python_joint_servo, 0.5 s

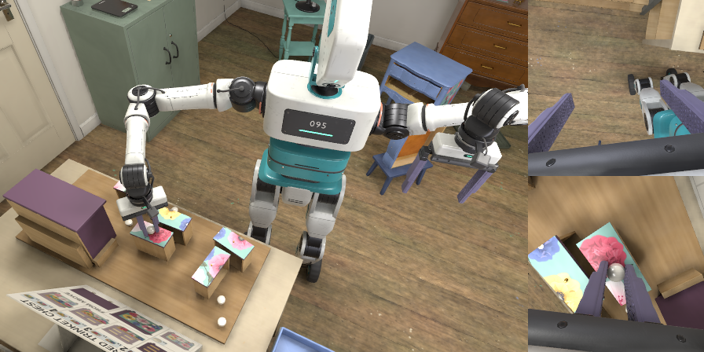R joints 56 78 -59 101 -97 89 164, 409 -452 139, 0 0 -100, 61 -79 0, 24. L joints 157 55 -119 103 -49 110 -135, 340 300 467, 0 0 -100, 0 -100 0, 128. Torso joints 397. Base. Camera 944 -82 1106, -65 -4 -75, -16 98 8
right.servo_j([0.975, 1.368, -1.028, 1.766, -1.693, 1.548, 2.856])
right.gripper.move(0.024)
left.servo_j([2.736, 0.968, -2.081, 1.799, -0.860, 1.915, -2.352])
left.gripper.move(0.128)
torso.move(0.397)
base.move(0.000, 0.000, 0.000)

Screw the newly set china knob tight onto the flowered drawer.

right.servo_j([0.969, 1.368, -1.027, 1.766, -1.694, 1.544, 2.616])
right.gripper.move(0.032)
